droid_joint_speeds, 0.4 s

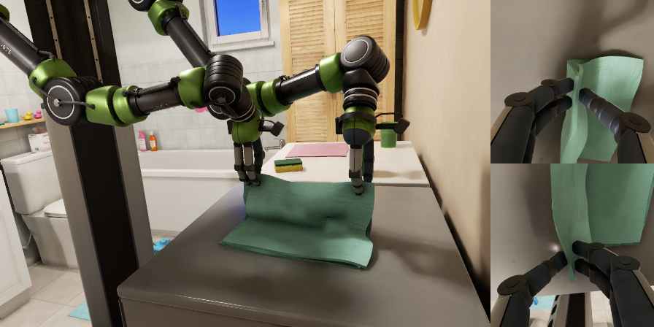R joints -48 39 60 44 -88 104, 433 309 966, -5 7 -100, 61 -79 -9, 3, tips 0 -12 147, 12 8 148, -12 9 148. L joints 28 32 74 35 -98 106, 616 451 966, -5 7 -100, 60 -79 -9, 4, tips 0 15 147, 12 -6 147, -12 -6 147. Torso joints 695. Camera 1120 -10 1191, -89 39 -25, 42 90 -9

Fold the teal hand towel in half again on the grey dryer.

[0.00, 0.00, 0.00, 0.00, 0.00, 0.00, 1.00, 0.000, 0.000, 0.000, 0.000, 0.000, 0.000, 0.000, 0.000, 0.000, 0.00, 0.01, -0.02, 0.00, 0.01, -0.01, 1.00, 0.000, 0.000, 0.000, 0.000, 0.000, 0.000, 0.000, 0.000, 0.000, 0.000]
